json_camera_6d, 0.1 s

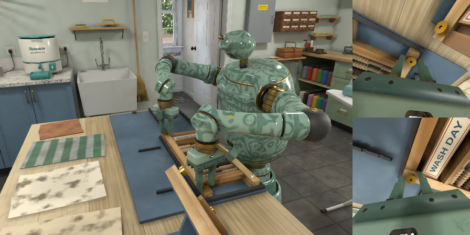R -44 63 1162, 1 93 37, 79 22 -57, 36. L 90 203 795, 1 93 37, -84 21 -50, 35. Base. Camera 1420, -1 -93 -37
{"right": {"position": [-0.044, 0.063, 1.162], "rotation": [0.611, -0.302, 0.732, 0.792, 0.215, -0.572], "gripper": 0.036}, "left": {"position": [0.090, 0.203, 0.795], "rotation": [0.547, 0.300, -0.782, -0.837, 0.212, -0.505], "gripper": 0.035}, "base": [0.000, 0.000, 0.000]}

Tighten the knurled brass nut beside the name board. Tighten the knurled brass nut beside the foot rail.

{"right": {"position": [-0.044, 0.063, 1.162], "rotation": [0.684, -0.280, 0.673, 0.729, 0.243, -0.640], "gripper": 0.036}, "left": {"position": [0.090, 0.204, 0.796], "rotation": [0.463, 0.318, -0.827, -0.886, 0.182, -0.426], "gripper": 0.036}, "base": [0.000, 0.000, 0.000]}
